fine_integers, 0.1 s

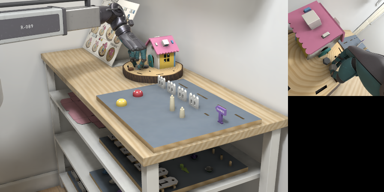R 696 120 50, 2 2 -100, 37 -93 -1, 14, tips 15 31 121, 23 61 123, 6 60 122, -8 29 64, -17 31 56. Base. Camera 16 -1266 505, 42 83 -36, 89 -46 -3
69579,12026,5022,-30694,-5957,-377,1448,1451,3109,12149,2313,6106,12252,573,6008,12202,-823,2889,6389,-1711,3138,5608,0,0,0

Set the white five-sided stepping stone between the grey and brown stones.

69549,11988,4415,-30698,-5954,-379,0,1518,4539,11651,2252,5366,12051,610,5321,11943,-868,2925,6252,-1650,3138,5686,5,18,-1
